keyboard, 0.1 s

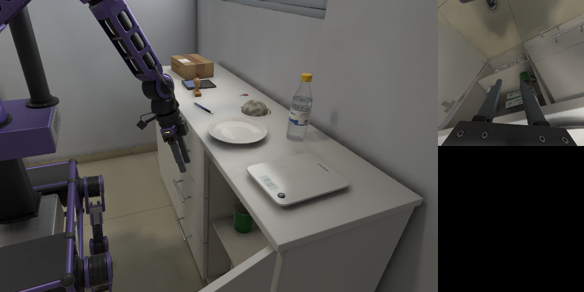R -89 485 736, 26 96 -4, 15 0 99, 40. Camera 817, 2 50 87, 100 -3 0

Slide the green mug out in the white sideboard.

> d9 f20 s3 q3 l3
